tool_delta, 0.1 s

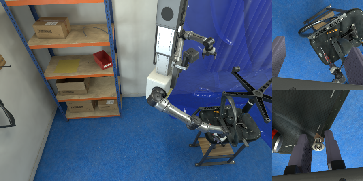R 759 1488 779, 0 100 0, 56 0 -83, 24. L 701 945 1372, 33 94 6, 78 -24 -58, 94. Base. Camera 1585, -1 72 70, 100 1 0

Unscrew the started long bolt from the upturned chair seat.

R500500500500500555500 B500500500
